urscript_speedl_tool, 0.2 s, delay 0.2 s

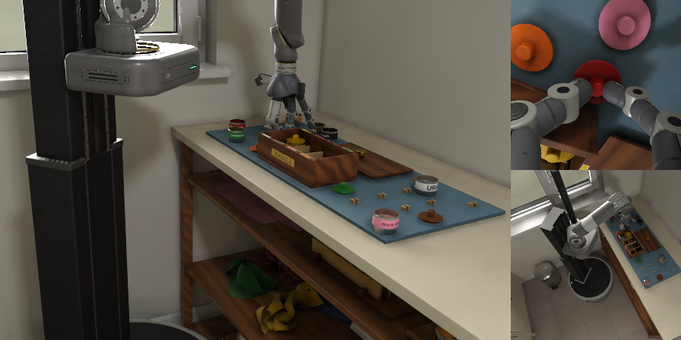R 97 456 1638, 0 100 0, 61 0 79, 9, tips 0 -16 175, 30 114 166, 0 16 177, -30 113 166. Base. Camera 516, 1 33 94, 100 -4 0

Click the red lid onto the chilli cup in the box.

speedl(in_tool([0.240, 0.021, -0.027, 0.02, 0.03, 0.48]), a=5)
rq_move(255)
set_thumb([0.000, 0.000, 0.000])
set_index([0.000, -0.012, 0.009])
set_middle([0.000, 0.000, 0.000])
set_ring([0.000, -0.027, 0.016])
set_base([0.000, 0.000, 0.00])
